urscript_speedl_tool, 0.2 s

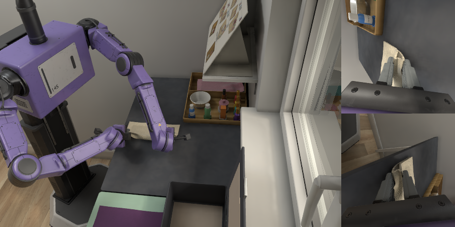R -273 1033 1062, 12 64 76, 10 -77 63, 23. L -68 1035 1032, 12 65 75, -10 76 -64, 23. Base. Camera 1829, -5 66 75, 100 7 0

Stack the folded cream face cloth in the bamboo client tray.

speedl(in_tool([0.003, 0.003, -0.064, 0.09, -0.02, -0.02]), a=5) # right
rq_move(193) # right
speedl(in_tool([-0.001, -0.004, -0.044, -0.19, 0.02, -0.01]), a=5) # left
rq_move(192) # left
set_base([0.000, 0.000, 0.00])
